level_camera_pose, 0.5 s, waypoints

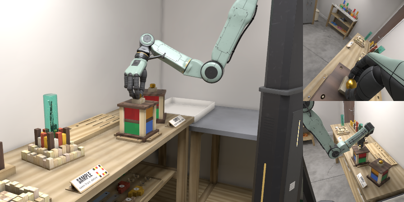R -60 289 1457, 0 100 0, -46 0 -89, 28, tips 19 26 149, 31 73 150, 9 72 150, -13 48 79. Base. Camera 467, 0 21 98, 100 -1 0
R485572614500600500454500411028t500500500i500500500m500500500r500500500 B500500500

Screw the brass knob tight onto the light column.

R485572614500600500454500411010t501512497i500496500m499496498r500501497 B499500500
